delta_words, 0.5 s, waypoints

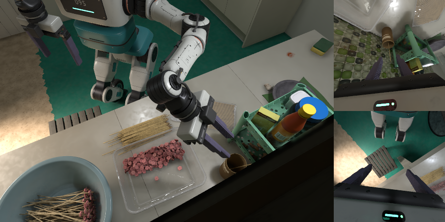R -398 539 559, 0 100 0, 95 0 -32, 128. L 160 532 206, 66 72 -23, 33 0 94, 50. Camera 757, -1 86 51, 100 1 0

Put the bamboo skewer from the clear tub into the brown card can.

done
